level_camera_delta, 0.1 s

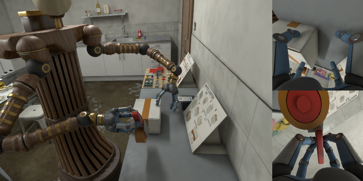R -26 520 719, 99 5 -10, 7 -98 17, 15, tips 0 -15 175, 27 6 176, 16 19 173, -9 -5 172. L 169 695 1142, -38 84 -39, 65 54 53, 160, tips 0 90 179, 90 0 179, 0 -90 179, -90 1 179. Base. Camera 1544, -3 43 90, 100 7 0

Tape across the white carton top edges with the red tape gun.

R498549479519500497486t500522484i464492477m486472480r528508477 L500505500503499497485t500500500i500499499m498512502r500500500 B500500500
